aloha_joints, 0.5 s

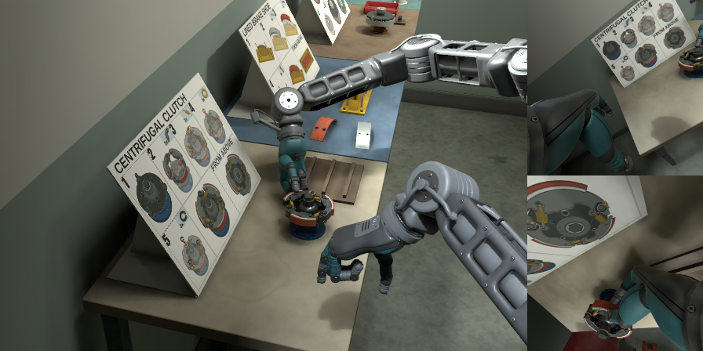R joints 57 66 -70 84 127 -73 88, 511 -273 58, -10 99 -8, 0 -8 -100, 4, tips 16 33 124, 16 59 125, 7 45 63, -10 43 56. L joints 82 54 -79 129 57 -77 60, 469 118 159, 0 0 -100, -95 30 0, 56, tips 15 2 124, 15 -95 126, 6 -43 74, -10 -40 66. Torso joints 288. Base. Camera 656 793 802, -6 -84 -55, -100 7 1
[1.431, 0.940, -1.385, 2.260, 1.003, -1.339, 1.041, 0.58, 0.015, 0.002, 0.124, 0.015, -0.095, 0.126, 0.006, -0.043, 0.074, -0.010, -0.040, 0.066, 0.987, 1.144, -1.229, 1.463, 2.225, -1.279, 1.542, 0.04, 0.016, 0.033, 0.124, 0.016, 0.059, 0.125, 0.007, 0.045, 0.063, -0.010, 0.043, 0.056, 0.288, 0.000, 0.000, 0.000]

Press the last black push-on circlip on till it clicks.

[1.431, 0.939, -1.385, 2.260, 1.003, -1.340, 1.041, 0.58, 0.015, 0.002, 0.124, 0.015, -0.095, 0.126, 0.006, -0.044, 0.074, -0.010, -0.040, 0.066, 0.990, 1.146, -1.227, 1.467, 2.225, -1.281, 1.546, 0.00, 0.017, 0.049, 0.119, 0.019, 0.043, 0.119, 0.007, 0.045, 0.063, -0.011, 0.042, 0.056, 0.288, 0.000, 0.000, 0.000]
